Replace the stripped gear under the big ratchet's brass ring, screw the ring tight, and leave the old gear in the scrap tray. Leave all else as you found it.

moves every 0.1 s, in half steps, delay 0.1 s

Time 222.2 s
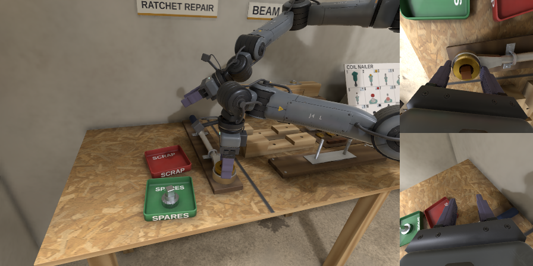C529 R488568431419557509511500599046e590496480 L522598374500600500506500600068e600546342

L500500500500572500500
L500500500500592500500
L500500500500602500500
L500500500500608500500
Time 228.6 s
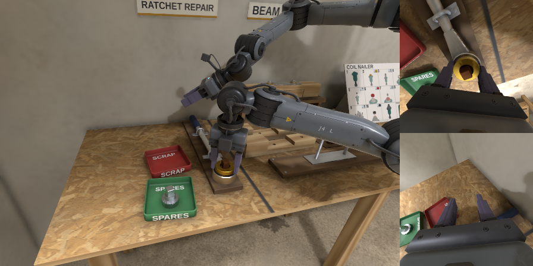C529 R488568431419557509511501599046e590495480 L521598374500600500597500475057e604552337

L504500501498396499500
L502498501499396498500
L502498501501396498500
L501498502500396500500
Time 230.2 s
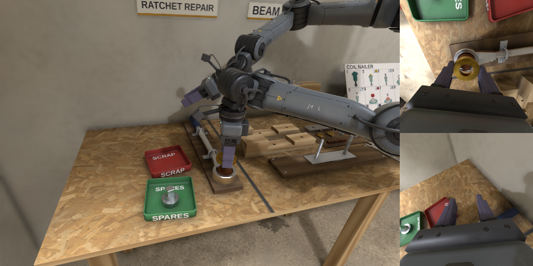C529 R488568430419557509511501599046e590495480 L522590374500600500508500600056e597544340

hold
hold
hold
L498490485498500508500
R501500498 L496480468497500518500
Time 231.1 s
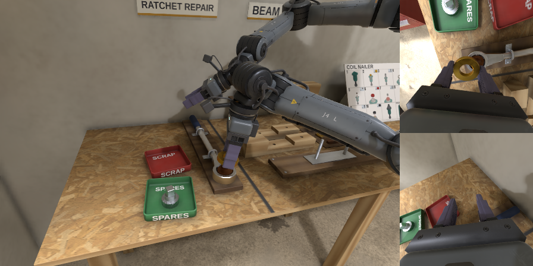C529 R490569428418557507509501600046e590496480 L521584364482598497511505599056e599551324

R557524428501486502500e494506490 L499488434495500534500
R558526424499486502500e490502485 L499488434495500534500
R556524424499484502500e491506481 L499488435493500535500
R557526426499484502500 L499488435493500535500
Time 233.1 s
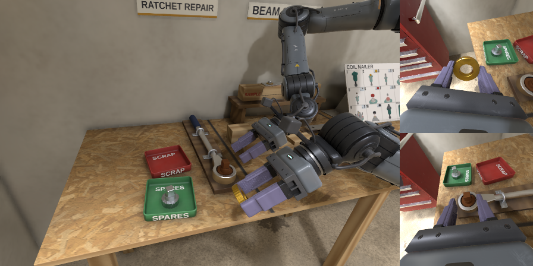C529 R529587376419553477473500596046e582503461 L522576323419558486500523597056e642575304

R465522491
R467520491500500500460 L500498500
R477516494500500500460
R486510496500500500460
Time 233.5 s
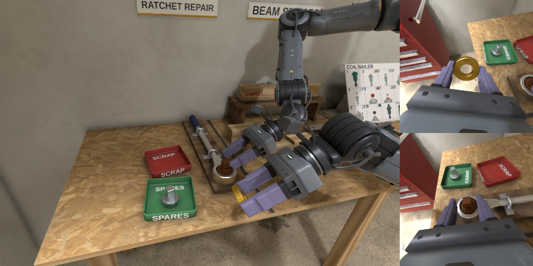C529 R522591374419553477473500596046e581506456 L522576323419558486500523597056e641575304

R492504498
R496500499500500500460
R500500500500500500470
hold
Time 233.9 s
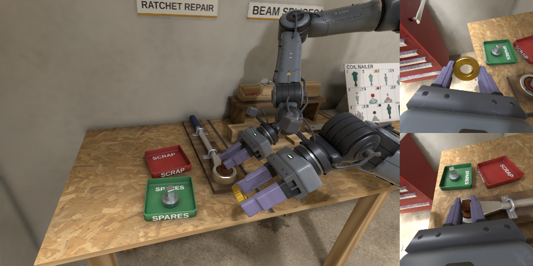C529 R520593374419553477473500596019e581507455 L522576323419558486500523597056e641575304

hold
hold
R500494500
R500484500
R495466503
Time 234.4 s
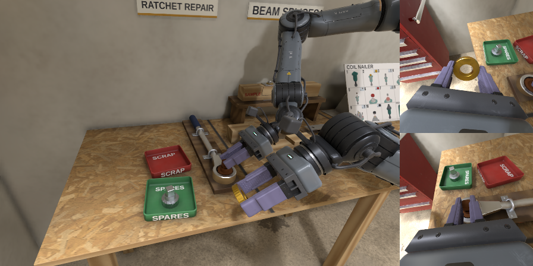C529 R520592374419554477473500596019e581507455 L522576323419558486500523597056e641575304

R486456507
R462456517
R443464526
R426480536
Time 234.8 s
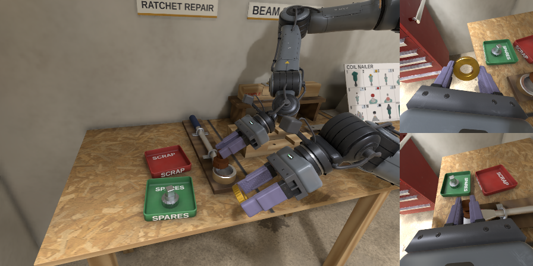C529 R515584376419554477473500596019e581503459 L522576323419558486500523597056e641575304

R414494541
R412498541e496494491
R414500541
R414500541
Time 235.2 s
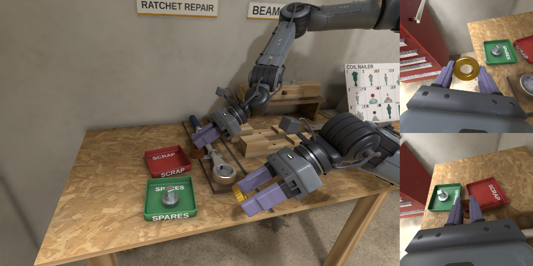C529 R496583385419554477473500596019e581501460 L522576323419558486500523597056e641575304

R416504542
R429514535
R443524526
R467528516
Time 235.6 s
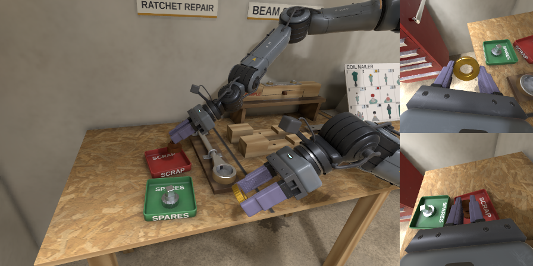C529 R479585393419554477473500596019e581504456 L522576323419558486500523597056e641575304

R486522507
R498514501
hold
hold
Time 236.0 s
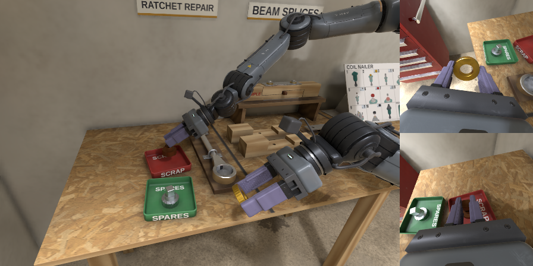C529 R476589395419554477473500596019e581509452 L522576323419558486500523597056e641575304

hold
R500506500
R500516500
R502530501
R502538501
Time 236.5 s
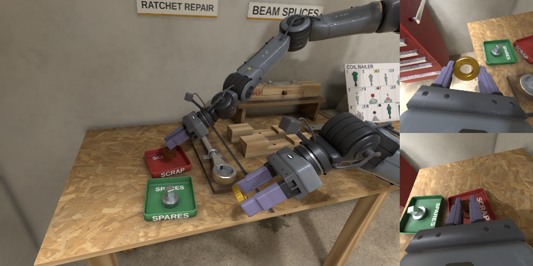C529 R476592395419554477473500596019e581510451 L522576323419558486500523597056e641575304

R501534498
R499524498500500500527
R498514499
R499506502
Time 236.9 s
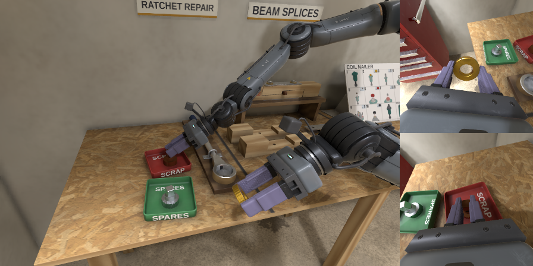C529 R477599394419554477473500596019e582516448 L522576323419558486500523597056e641575304

hold
hold
hold
hold
hold
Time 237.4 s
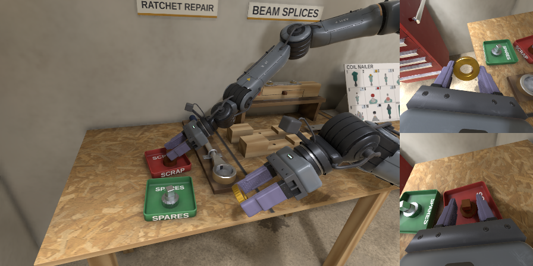C529 R477599395419554477473500596046e582516448 L522576323419558486500523597056e641575304

hold
R506490502
R512478501
R522462502e497460534
R533452494500498500500e496454538
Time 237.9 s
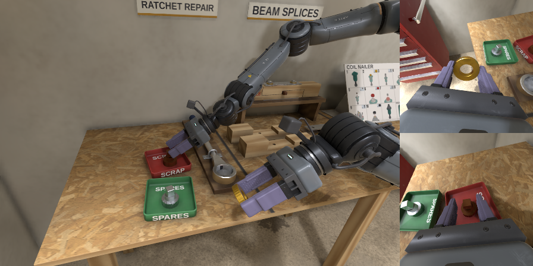C529 R479596395419554477473500596046e581514450 L522576323419558486500523597056e641575304

R533456471499492502500e498460524
R529470446500486500500
R526486420498480499500
R522496409498478499500
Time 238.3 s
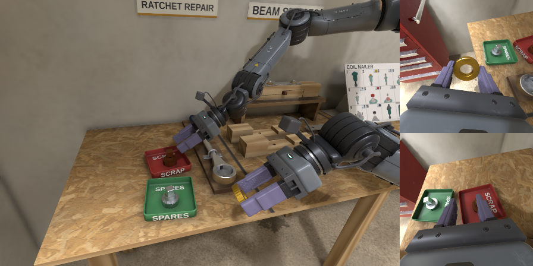C529 R486588387421553471465500594046e581506455 L522576323419558486500523597056e641575304

R519502408500480500500
R518506410499482502500
R516514415500486500500
R513520427500490500500
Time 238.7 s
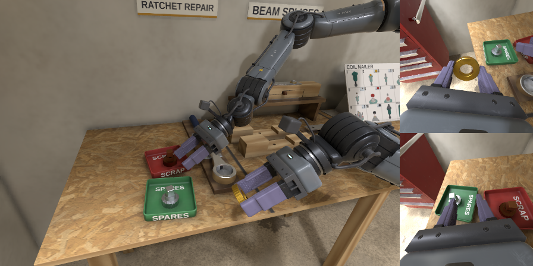C529 R490589366426553459452500588046e579507446 L522576323419558486500523597056e641575304

R508516446
R506512471500498500500
R501506488
hold
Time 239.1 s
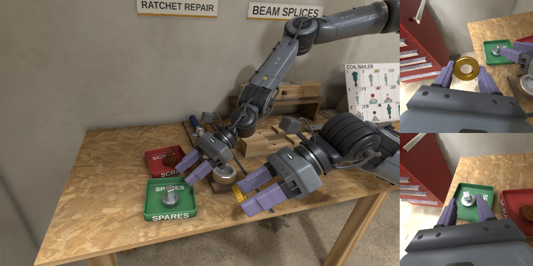C529 R492592356427553457449500586046e580511438 L522576323419558486500523597056e641575304

hold
hold
R494502498
R489508495
R481514487
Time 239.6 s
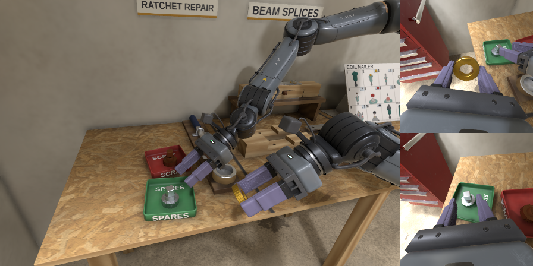C529 R491593356427553457449500586046e580512437 L522576323419558486500523597056e641575304

R474520483
R470522482
R471520484500500500460
R479514486500500500460
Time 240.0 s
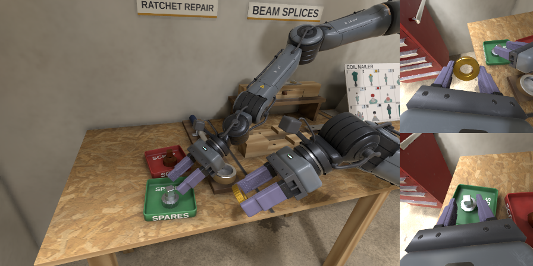C529 R486597353427553457449500586046e582518428 L522576323419558486500523597056e641575304

R486510490500500500460
hold
R498502501500500500462
hold
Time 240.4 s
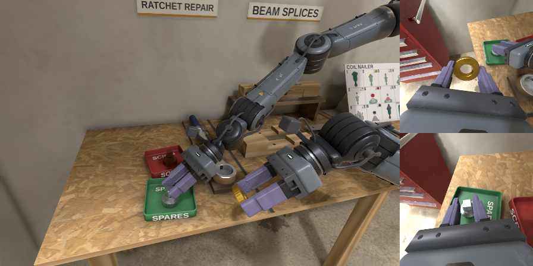C529 R483599351427553456449500586023e584522420 L522576323419558486500523597056e641575304

hold
hold
hold
R500492500
R500480500
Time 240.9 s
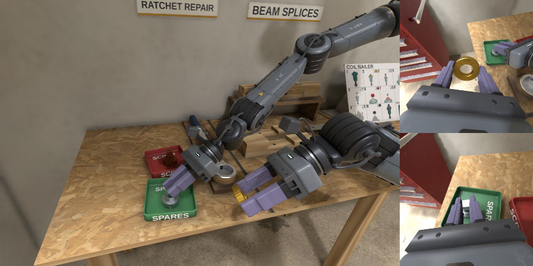C529 R482599351427553456449500586019e584522421 L522576323419558486500523597056e641575304

R500456500
R503440503
R515434512
R534440521
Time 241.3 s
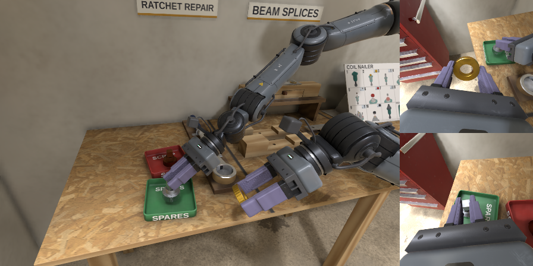C529 R483591351427553457449500586019e581515426 L522576323419558486500523597056e641575304

R555458533
R570480541
R577496545
R579500546
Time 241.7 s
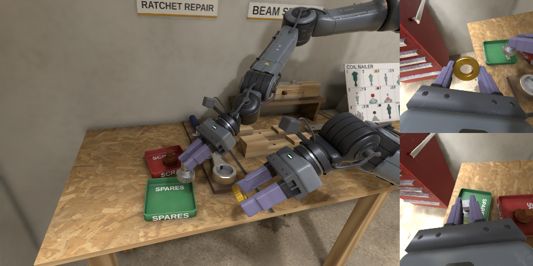C529 R494582358427553457449500586019e579504444 L522576323419558486500523597056e641575304

R581504546e511480567
R579504546e512482557
R568512541e515500552
R553516533e521524553
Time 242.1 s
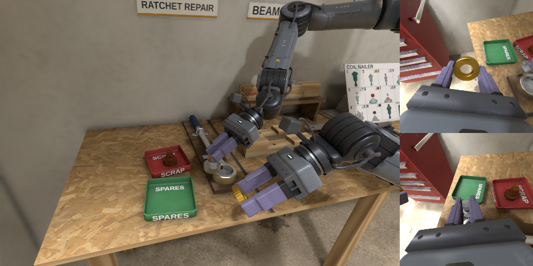C529 R512583368427553457449500586019e581500459 L522576323419558486500523597056e641575304

R534520519
R516514509
R504506501
hold
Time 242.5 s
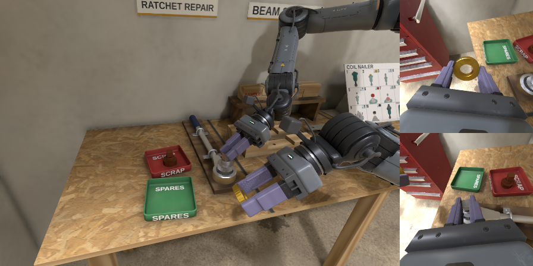C529 R520586373427553456449500586019e584503466 L522576323419558486500523597056e641575304

hold
hold
R498500499
R498504499
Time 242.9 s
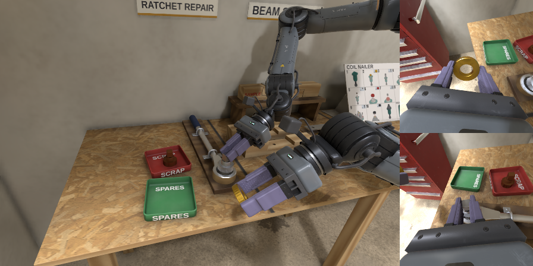C529 R520587373427553456449500586019e584504466 L522576323419558486500523597056e641575304

R500508500499500502500
R500510500
R498512499
R498514499
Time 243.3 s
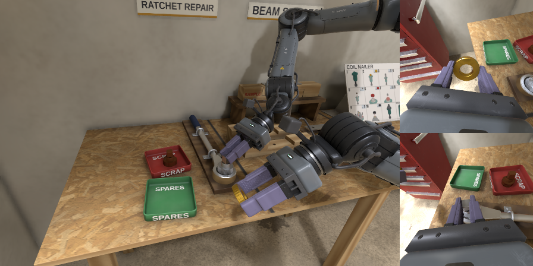C529 R520589373427553456449500586019e584505466 L522576323419558486500523597056e641575304

R500516500
R500516500e505518503
R499512502e508522508
R499506502e508520508
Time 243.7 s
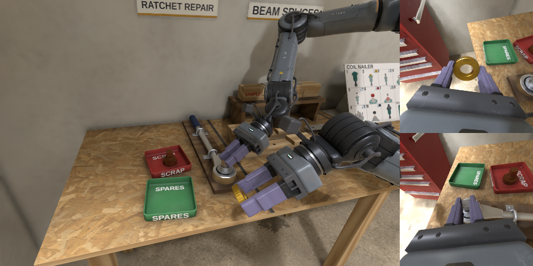C529 R520592373427553456449500586019e584508465 L522576323419558486500523597056e641575304

hold
R500504500
hold
hold
R500504500500500500527
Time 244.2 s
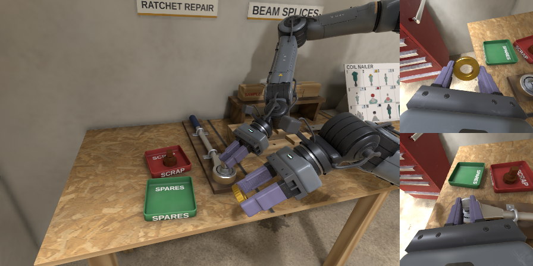C529 R520593373427553456449500586019e585510466 L522576323419558486500523597056e642574304

hold
hold
hold
hold
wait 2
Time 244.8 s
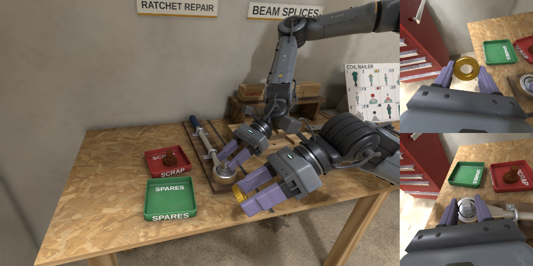C529 R520593373427553456449500586045e585511466 L522576323419558486500523597056e641575304

hold
R503494503 L499500504501500498500
R509486506 L499502512500500494500
R510470517500502500500 L498506531502500486500
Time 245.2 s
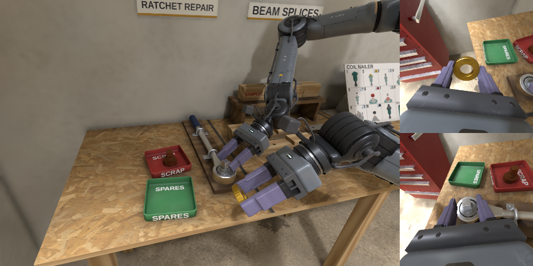C529 R521592374427553456449500586046e585510466 L522576323420559486500523597056e641574304

R507454535500506500500 L498510547504500476500
R490450553501514498500 L499510560506500469500e393462496
R467458570501522498500 L497510565507500465500e375442473
R448464577501526498500 L496510561505500464500e386436469
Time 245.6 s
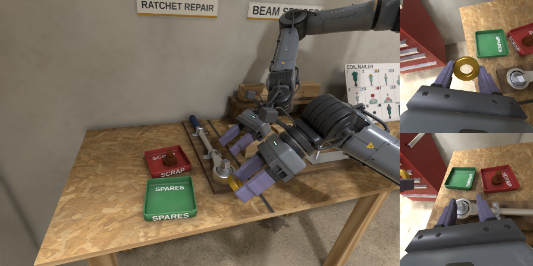C529 R520583383424553462455500590046e588505474 L522578335433573489504519598056e626570305

R440472583501528498500 L499512558505500464500e415446494
R437474587501530498500 L502512563505498464500e439462525
R439476587501530496500 L503510567505500464500e454470550
R437474587501530496500 L501508565507500467500e462472564
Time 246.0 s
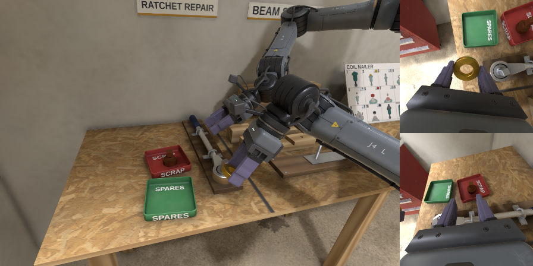C529 R507577401419555479476501597046e590502480 L521581348455589491508514599056e607559304

R437474587501532498500 L499508564507500467500e468474572
R440474583501530498500 L499508564507500467500e473472578
R443476580501528496500 L501510565507500467500e474464582
R451480568501524498500 L500512560504500468500
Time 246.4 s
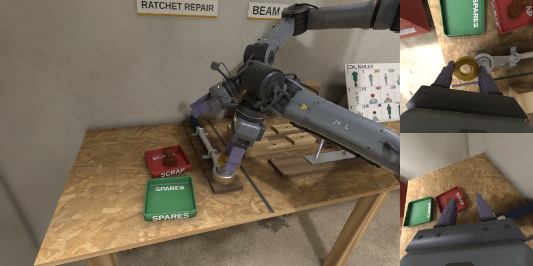C529 R494571420418557498498501600046e591500482 L521584362479598497511506599056e599552320

R467486545500516500500 L500518554503500472500
R483492524502510499500 L501520542504500478500
R495498509 L503518526503500488500
L501510511501500496500
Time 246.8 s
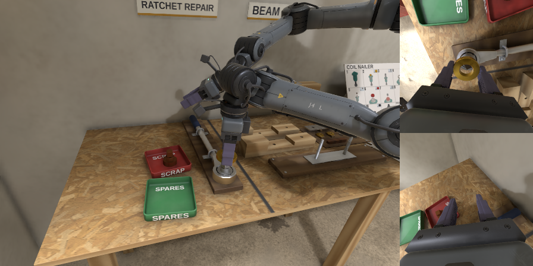C529 R488569429419558508510500600046e590500480 L522588373499600500511501599056e596544337

L499504502501500498500
R500500500
hold
L500498500
L500502500500498500500
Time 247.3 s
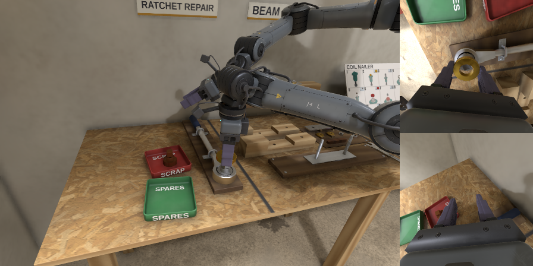C529 R488569429419558508510500600046e590500480 L522589374500600500511500599056e596543340

L500506500500496500500
L500512500500494500500
L500520500500490500500
L500524500500486500500
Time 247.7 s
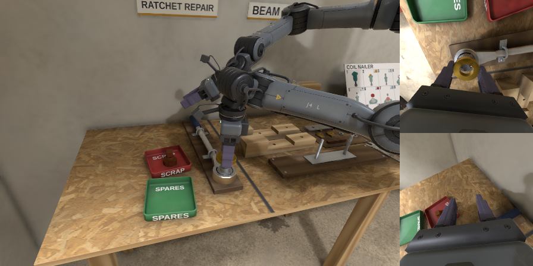C529 R488569429419558508510500600046e590500480 L522590374500600500509500600056e597543340

L500524500500486500500
L500522500500488500500
L500518500500488500500
L500514500500490500500
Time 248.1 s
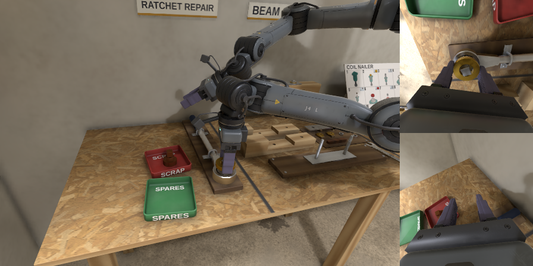C529 R488569429419558508510500600046e590500480 L522596374500600500499500600056e598543343

L500510500
L500506500500516500500
L500502500500548500500
L500502500500578500500
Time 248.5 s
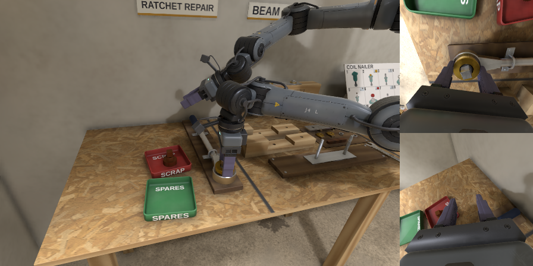C529 R488569429419558508510500600046e590500480 L522598374500600500499500600056e599543344

L500502500500598500500
L499502502500608500500
L499502502500610500500
L499502502500608500500
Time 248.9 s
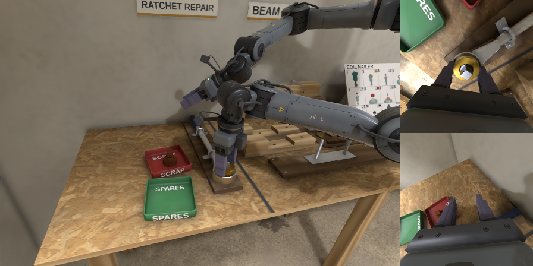C529 R488569429419558508510500600046e590500480 L522598374500600500562500578056e601548340

L501502502500608500500
L501502502500610500500
L501502504500608500500
L503502505500608500500
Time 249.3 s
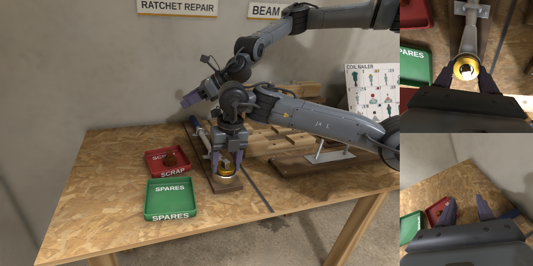C529 R487569429419558508510500600046e590500480 L521598374500600500600500507056e603551338

L503502503500608500500
L503502503501608498500
L505502503501608498500
L505502503501608498500
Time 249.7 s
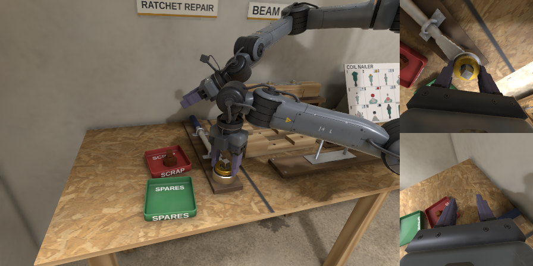C529 R487569429419558508510500600046e590500480 L521598374500600500573500432056e604552337

L505502503501608498500
L506502502501608498500
L506502502501608498500
L506502500501606498500e487484503
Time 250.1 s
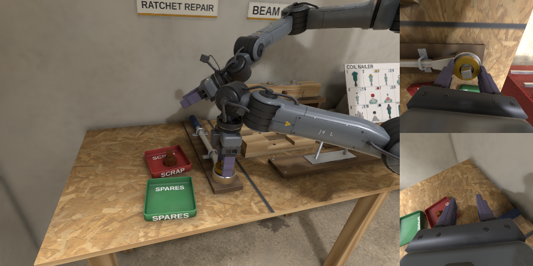C529 R487568429419558508510500600046e590500480 L521598374499600500500500400056e603552337

L506502500501608498500
L506502500499608498500
L504502499498608499500
L505502497498608499500
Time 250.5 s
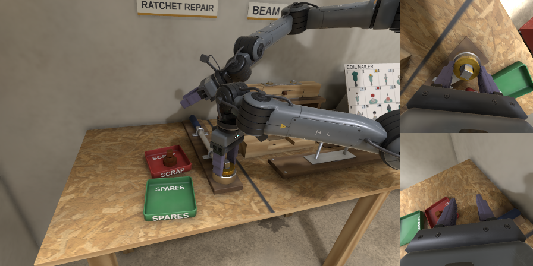C529 R487568429419557508510500600046e590500480 L521598374500600500427500431056e600548337

L505502497498608499500
L503502497498606499500
L503502497498606499500
L503502497498608499500
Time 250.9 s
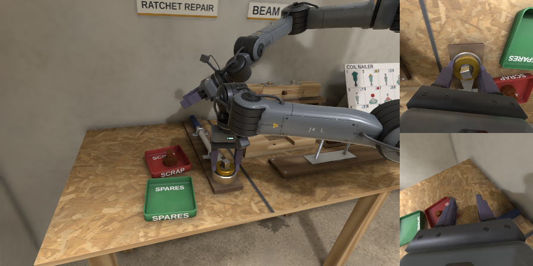C529 R487569429419558508510500600046e590500480 L521598374500600501400500506056e595543336

L503502497498608499500
L501502498500606500500
L501502498500606500500
L501502498500606500500
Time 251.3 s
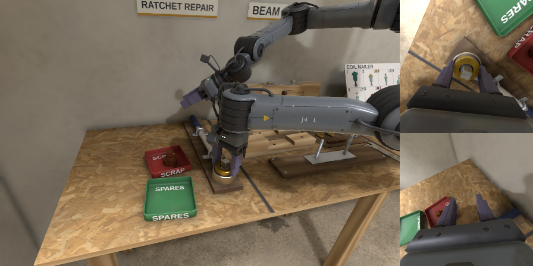C529 R488569429419558508510500600046e590500480 L522598374500600500437500577056e588535334

L501502498500608500500
R500500500 L500500500500608500500
L500500500500608500500
L500500500500590500512
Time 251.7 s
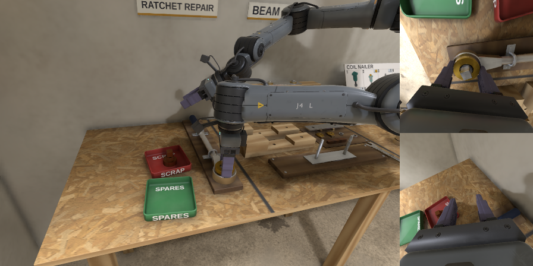C529 R488569429419558508510500600046e590500480 L522598374500600500513500599056e584528332

L499500502500558500500
L499500502500530500500
L499500502500512500500
hold
